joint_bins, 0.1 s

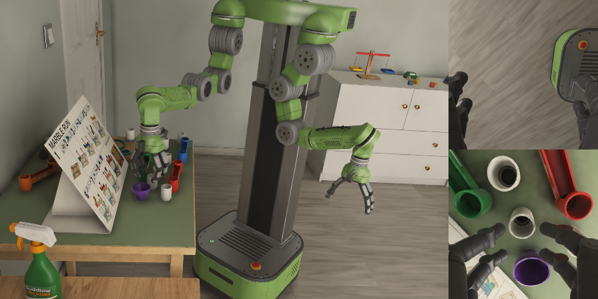R joints -13 22 59 20 136 125 48, 607 -74 60, 0 1 -100, -19 98 1, 39, tips 19 -28 147, 18 27 146, -18 28 146, -18 -28 146. L joints 81 -38 47 104 60 -148 69, 122 446 -21, 0 0 -100, 0 -100 0, 126, tips 18 74 147, 18 -74 147, -18 -74 147, -18 74 147. Torso joints 603. Base. Camera 1406 772 688, -75 -52 -41, -60 79 9

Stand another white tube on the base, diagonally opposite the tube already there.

128 128 124 130 130 124 130 80 128 128 128 128 128 128 128 128 128 128 128 128 128 128 128 128 128 128 128 255 128 128 128 128 128 128 128 128 128 128 128 128 128 128 128 128
